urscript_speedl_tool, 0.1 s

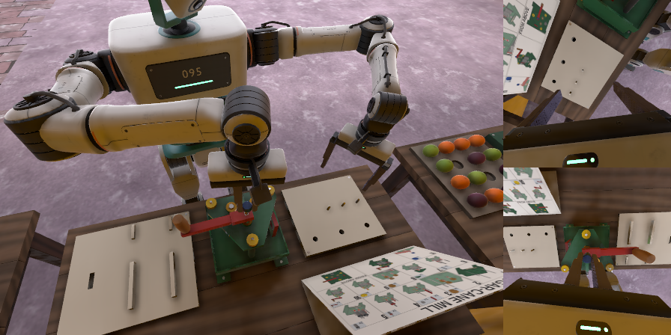R -2 458 227, 0 100 0, -100 0 -8, 21. L 300 571 390, 0 100 0, -79 0 61, 128. Base. Camera 760, 1 81 59, 100 -2 0

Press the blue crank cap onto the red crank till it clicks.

speedl(in_tool([-0.019, -0.008, 0.070, 0.00, 0.00, 0.00]), a=5) # right
rq_move(254) # right
speedl(in_tool([0.000, 0.000, 0.000, 0.00, 0.00, 0.00]), a=5) # left
rq_move(0) # left
set_base([0.000, 0.000, 0.00])
